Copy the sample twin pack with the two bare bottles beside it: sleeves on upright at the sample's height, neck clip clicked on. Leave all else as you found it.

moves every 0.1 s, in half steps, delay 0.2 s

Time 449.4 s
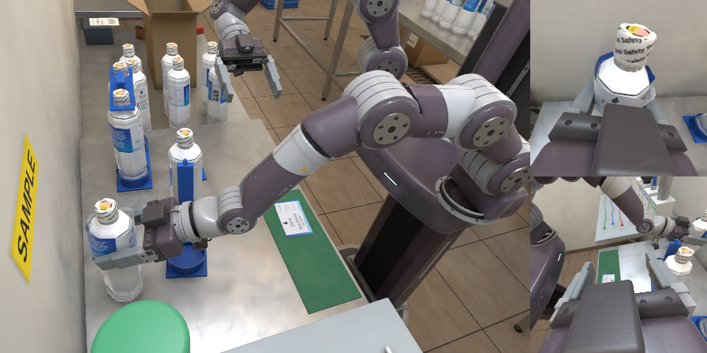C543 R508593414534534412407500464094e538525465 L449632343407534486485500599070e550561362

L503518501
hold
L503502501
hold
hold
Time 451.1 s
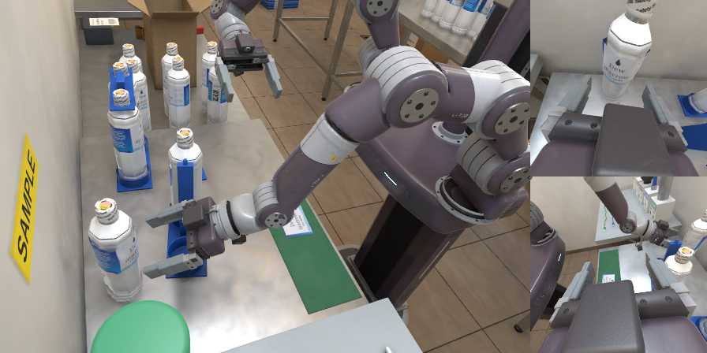C543 R508593414534534412407500464094e538525465 L469636347413548485480494598093e557550364

L616532546521490452497
L614530552514498451500
L613526559509506449491
L610522567507512450500
Re500502500 L603516570504516454490e500468529
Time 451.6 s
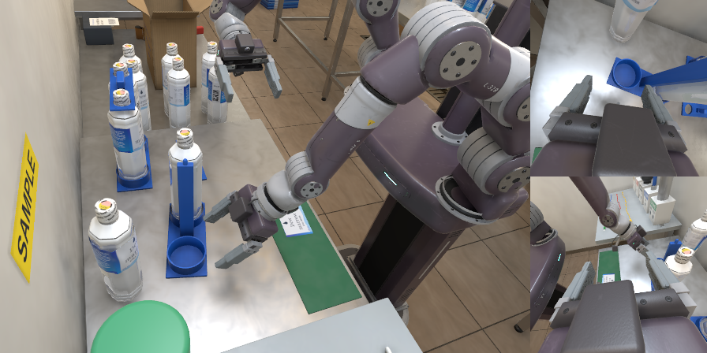C543 R508593414534534412407500464094e538525465 L501645360444583492466486593084e567535370

Re500502500 L592512571502518457500e493474532
Re500504500 L586510572500518458486e495484536
L585508579501518460500
L585502588501514462486
L579502595501502470500
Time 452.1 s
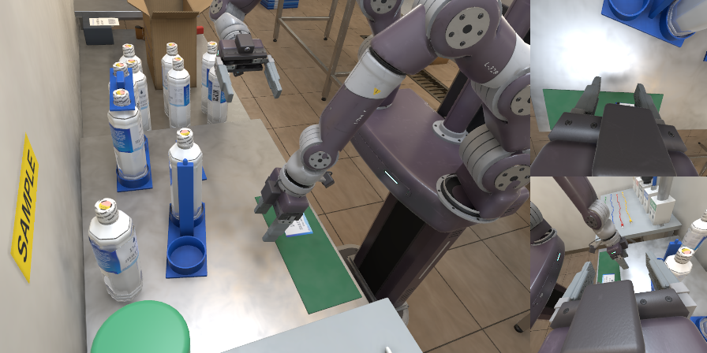C543 R508593414534534412407500464094e538526465 L522649376476597499475494597060e568530377

L566508590501490479500
L544530563501488488500
L525548533501492493500
L510538511
L505516502501498497497
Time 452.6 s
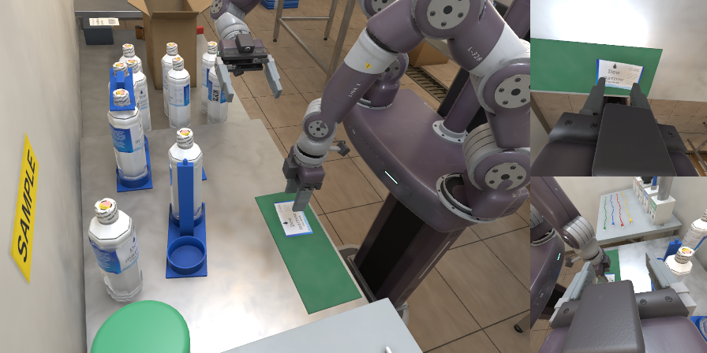C543 R508593415534534412407500464094e539526465 L539652397498600500474500597046e569531390

hold
hold
hold
hold
hold
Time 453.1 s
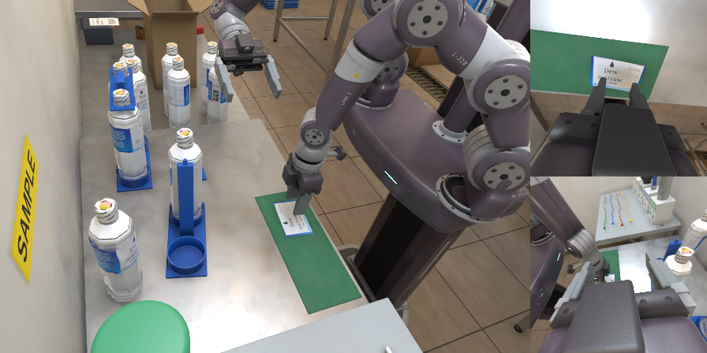C543 R508593414534534412407500464094e539526465 L540657399500600500472500596043e566535392

L502498499
L504506498
L505522496
L506534495501502502500
L506538495
L506532495
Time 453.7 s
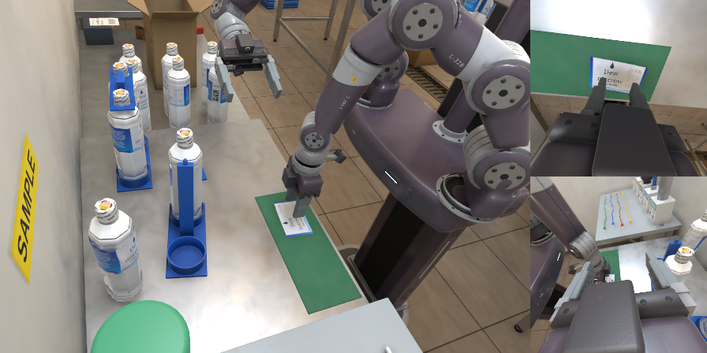C543 R508593414534534412407500464094e539526465 L541661398500600500473500596043e564538392

L503522496
L502514499
L502510499
L502508499
hold
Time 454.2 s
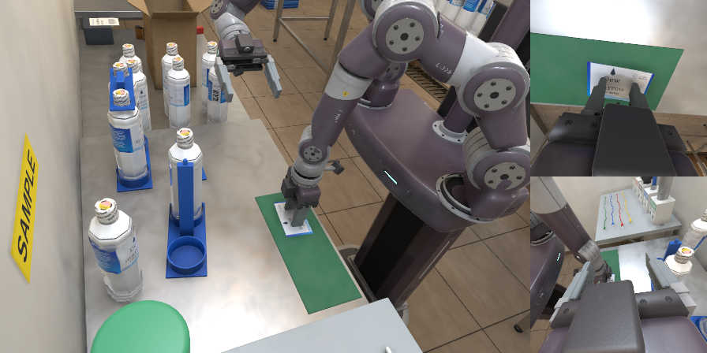C543 R508593414534534412407500464094e539526465 L541667398500600500473500596043e560542393

hold
hold
hold
L504500500500500500490
L504500500500500500490
L502500499500500500490
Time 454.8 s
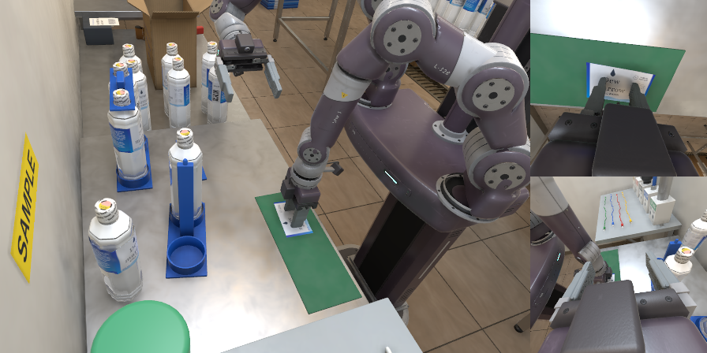C543 R508593414534534412407500464094e539526465 L541667398500600500473500596043e560543393

L502500499500500500490
L502500499500500500490
L504500498501500502490
hold
L504500498500500500497
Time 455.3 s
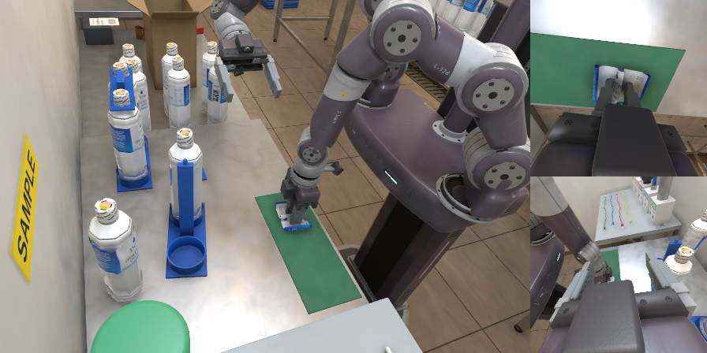C543 R508593414534534412407500464094e539526465 L541667398500600500473500596020e560543393

hold
hold
L502490499
L502468499
L502450499
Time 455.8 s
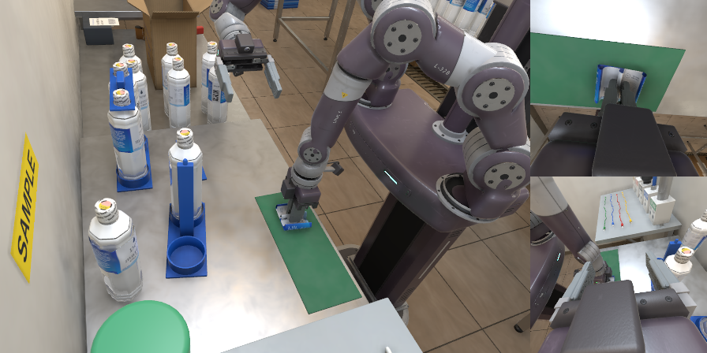C543 R508593414534534412407500464094e539526465 L541667398500600500473500596011e560543393

L502444499
L504444498
L502444499
L502456499
L502478499
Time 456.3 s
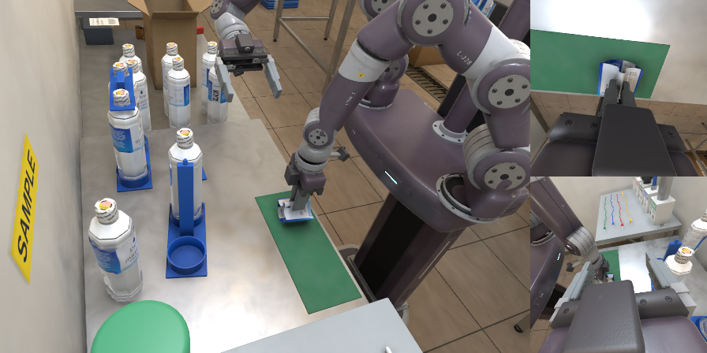C543 R508593414534534412407500464094e539526465 L541653398499600500473500596011e569532391

hold
hold
hold
hold
hold
hold
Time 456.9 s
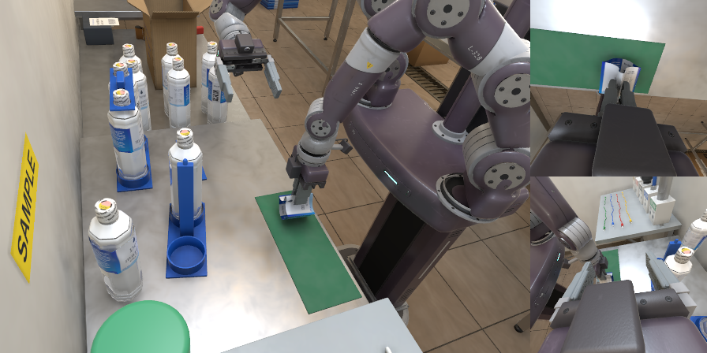C543 R508593414534534412407500464094e539526465 L541651398500600500473500596011e570530390

L502500499
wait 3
L495482476499538503500
L483468455500570509500
R504498498 L465462455501556526500
L448466465504520545500
L440464471506496555500
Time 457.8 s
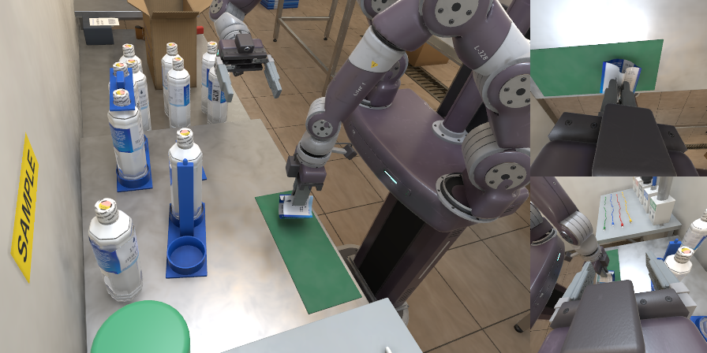C543 R508593414534534412407500464094e539526465 L539647392495600501502499600011e573526385

L439458470505490557500
L439450465505496557500
L440442462505504557500
L447438472506518555500
L455434480507530552500
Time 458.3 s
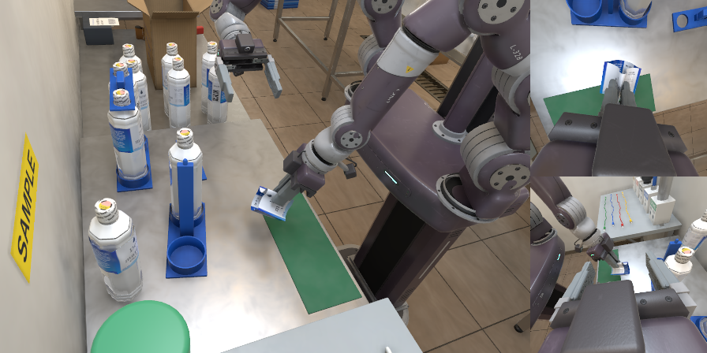C543 R508593415534534412407500464094e539526465 L523637384450587505504497600011e581523379

L463432489513534549500
L471430494518534547500
L479430499522534545500
L485430501523536542500
L492430502523540542500
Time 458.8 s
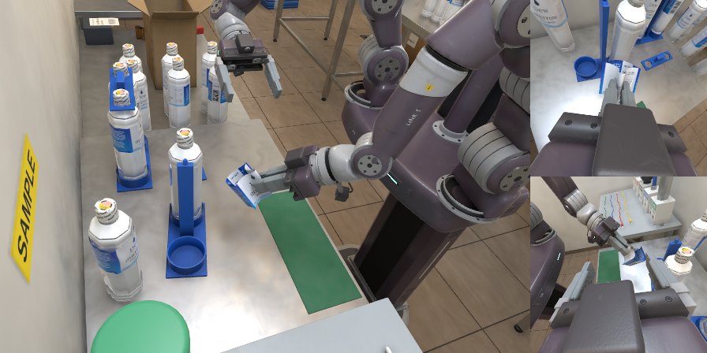C543 R508593414534534412407500464094e539526465 L512619380422555530532494595011e582523367

L501430502524542540500
L510434502522544536500
R505498496 L519438502519548531500
R515498466 L528446502518552527500
R526498434 L534452501516554523500
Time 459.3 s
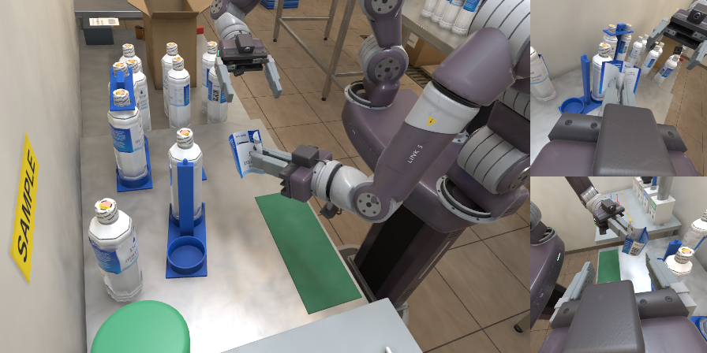C543 R508593414534534412407500464094e539526465 L511604381425523562562494578011e580527357

R533498417 L541456498513556518500
R532498420 L542464495511552510500
R522498449 L529478495507534505500
hold
hold
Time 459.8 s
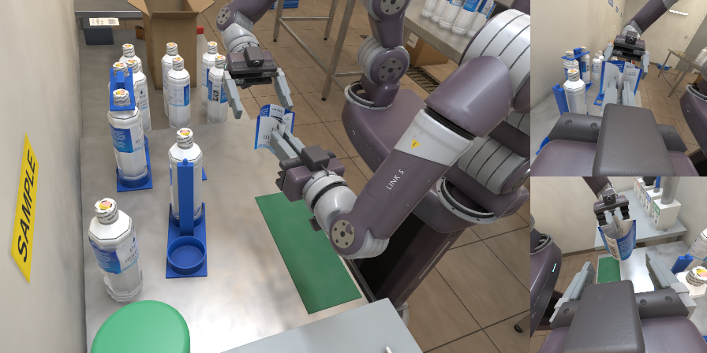C543 R515593397534535412407500464094e543524457 L521591380462501592592500538011e575533347

R502498504 L500500504500502500500
hold
hold
L503498501
hold
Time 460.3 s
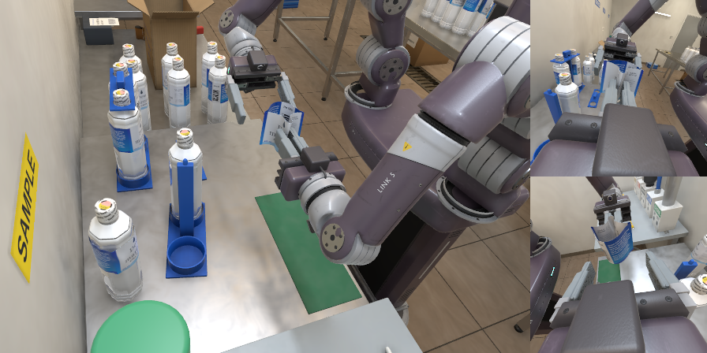C543 R515593397534534412407500464094e543524457 L521591380465500594594500535011e574534347

hold
R515498475497502499500
R526496452
R530496443497500499500
R525498446
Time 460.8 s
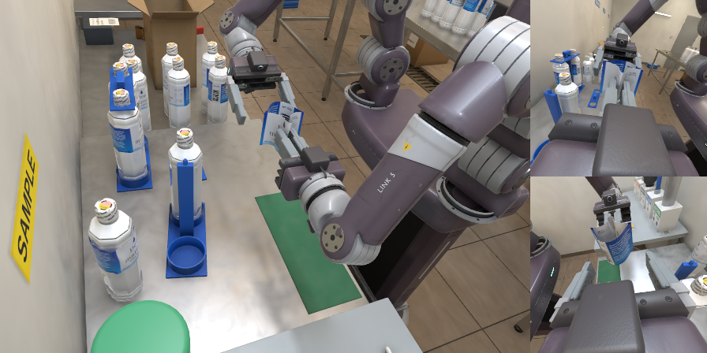C543 R516593395533534412406500465094e543524456 L521591381465500594594500535011e574534347

R522498449
R520498455497500499500
R515498471
hold
hold
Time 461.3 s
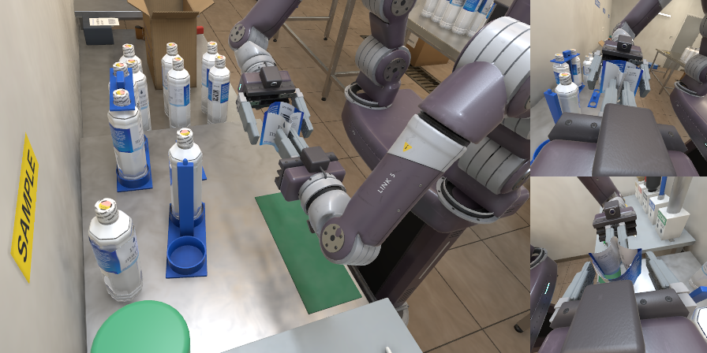C543 R522593380534532411406500465094e546523449 L521591380465500594594500535011e574534347

R502498504500500500486
hold
hold
hold
hold
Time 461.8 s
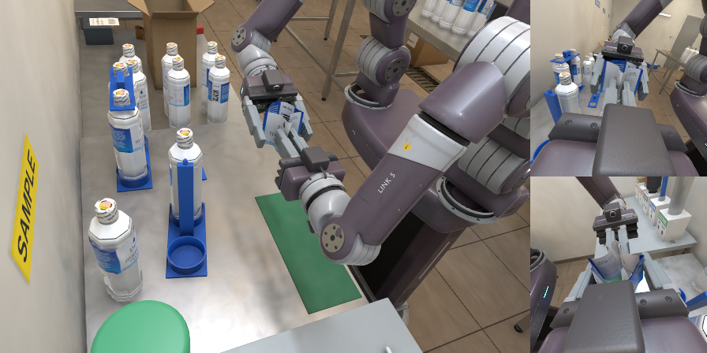C543 R522593380534532411406500465080e546523449 L521591380465500594594500535011e574534347

hold
hold
hold
R501498502
hold
hold
hold
L503498501500500500525
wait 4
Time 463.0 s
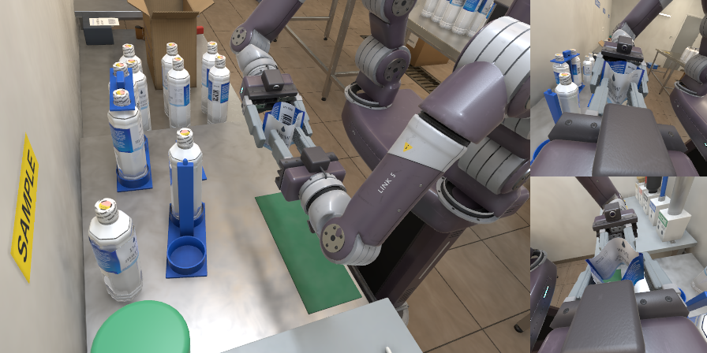C543 R522593380534532411406500465080e546523449 L521591380465500594594500535036e574534347

hold
L507500483499498498500
L516502450497498495500
R478498504501508502500 L512510437488494484500
R435500512501524502500 L493524448473488467500
R400502519500536500500 L468532471463484456500
R388502525500540500500 L452536488457482452500
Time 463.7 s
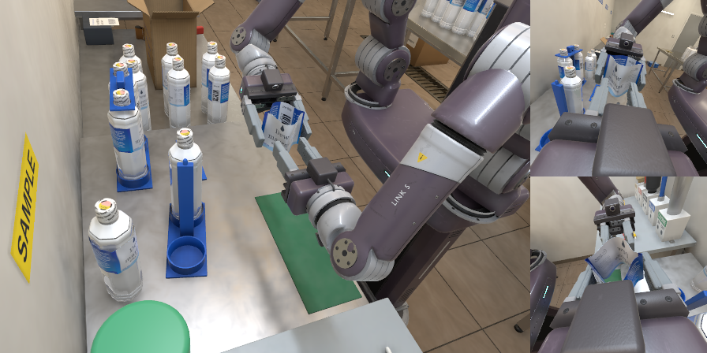C543 R519593380530532410405500468080e545524450 L523593371462508592592494539036e578532344

R385502524502540499500 L441534493456478455500
R387500523503540501500 L438530487455472462500
R387500523501542502500 L432524479458464467500
R390500524501542502500 L430516474460456473500
R412500520500534500500 L423508470464448480500
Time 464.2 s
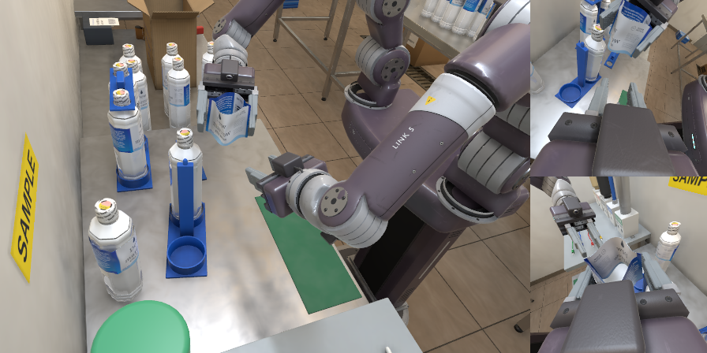C543 R490594385498534406400500502080e539527453 L509602366458555572576478561036e579525353

R455500513 L421500465466442485500
R488498503 L418490464471436496503
R500496500501502502500 L417480462477434507500
L414474459483442515506
R503498501 L408478460491454518500
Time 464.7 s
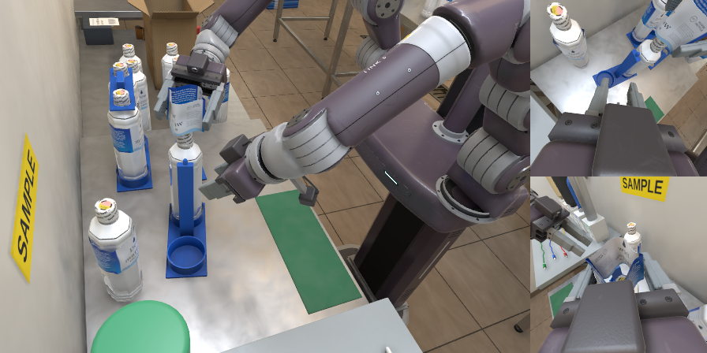C543 R475595388481534408402500520080e536529453 L488603357443577528534491594039e577522362

L403486456494470514515
L401498450497486508500
L424504457
L462504476
hold
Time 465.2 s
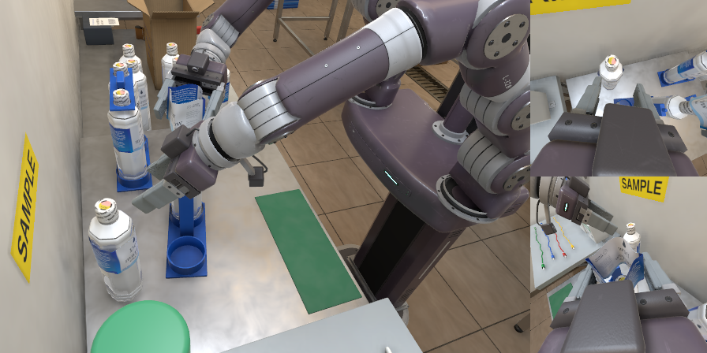C543 R475595388481534408402500521080e537529453 L466599346431572505507500600060e567529361

hold
hold
hold
hold
R501500497 L502502499
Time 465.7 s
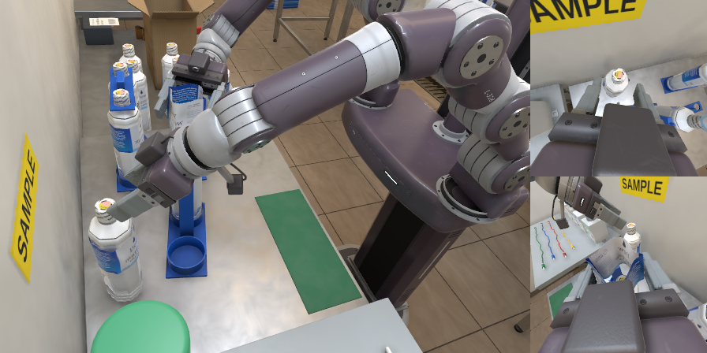C543 R475595388481534408402500520080e537528454 L462600343431572504506500600060e564533360

L503500501
hold
hold
R504514500 L487514504
R508530498 L471528505
R505546497 L467534505
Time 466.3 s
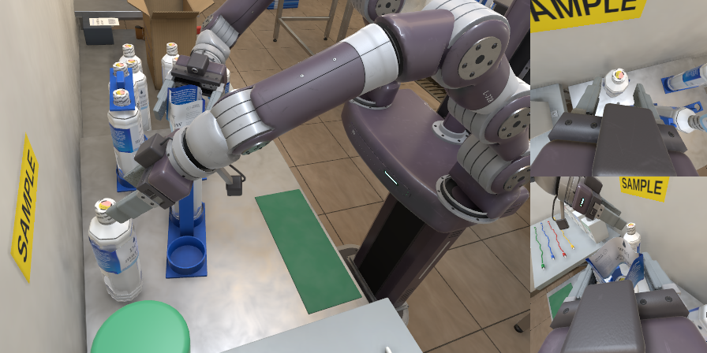C543 R475595388481534408402500520080e537529453 L461600343431572505506500600060e563533360

R502548499 L470528503
R503532501 L475524503
L479520503
L490512503
hold
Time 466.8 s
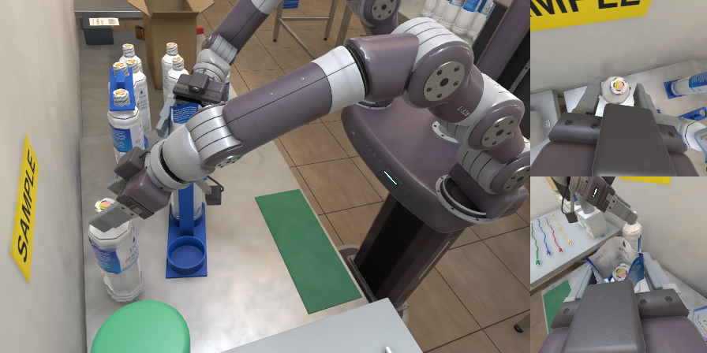C543 R476605387481534408402500520080e532534452 L453609343431572505506500600060e555543359

hold
L503498501500500500490
hold
hold
hold
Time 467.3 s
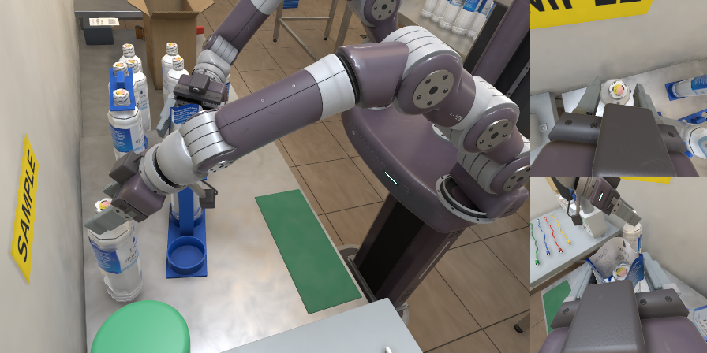C543 R476605388481534408402500520080e532534452 L452610344431572505506500600049e555544359

L502498499500500500468
hold
hold
hold
hold
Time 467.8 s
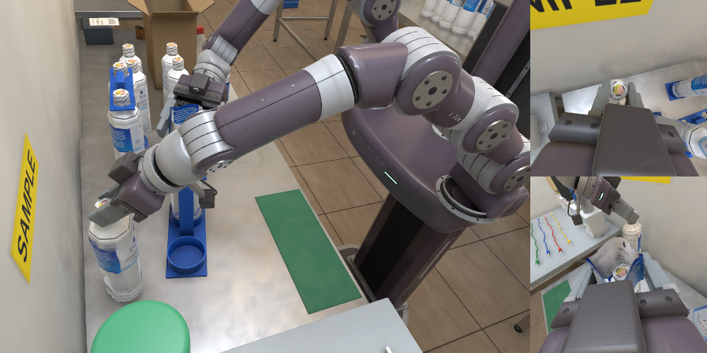C543 R476605388481534408402500520080e532534452 L452610344431572505506500600030e555544359

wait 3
L503496501
L503486501
L504472500
L504448500
L512432506499502503500
L538438524499514503500
L565456542501524502500
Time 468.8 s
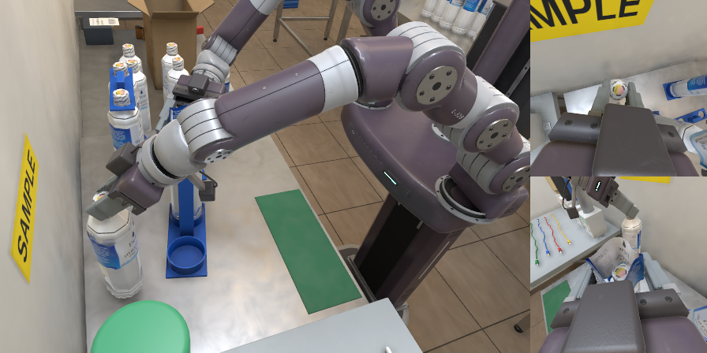C543 R476605387481534408402500520080e533533452 L452603344431572505507500600030e557540360

L586476554500530500500
L594486561500534500500
L597494564500534500500
L590496559500532500500
L560496538499522498500
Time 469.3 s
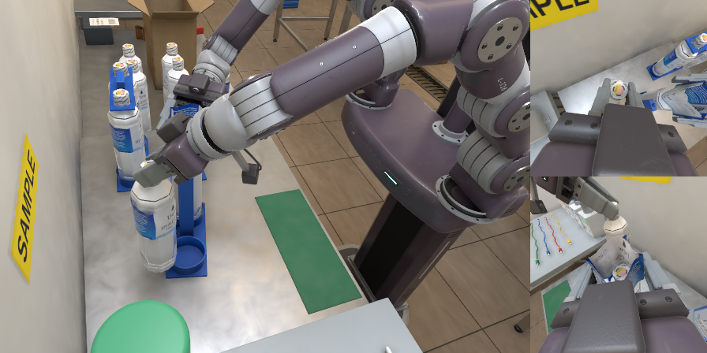C543 R476605388481534408402500520080e532534452 L472597358434572522532500595030e571526363

L525496515
hold
L502498499501500502500
hold
hold
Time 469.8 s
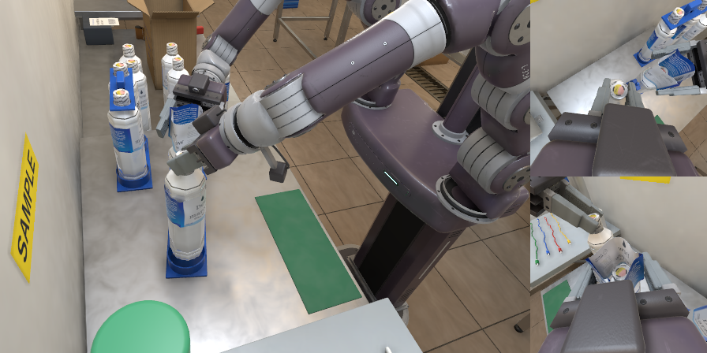C543 R476605387481534408402500520080e532534452 L479597363437572528541500591030e575523364

hold
L503494501
R503498501 L503492501
L503490501
R505496502
hold
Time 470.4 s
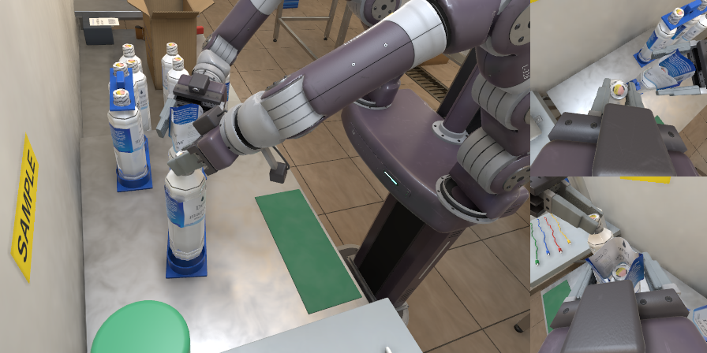C543 R476605388481534408402500520080e532533452 L479597363437572528540500591030e575523364

hold
hold
R500506500 L503508501
R499512498 L502520499
R499516498 L502528499
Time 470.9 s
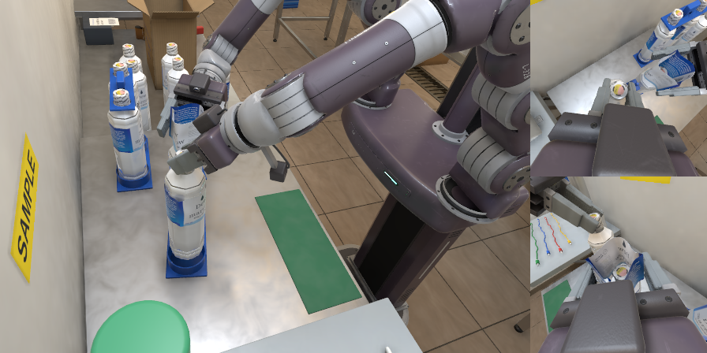C543 R476605388481534408402500520080e532534452 L479598363436572528541500591030e575523364

R502516499 L504528498
R503516501 L504528500
R503512501 L504526500
R503510501 L504522500
R503508501 L504514500
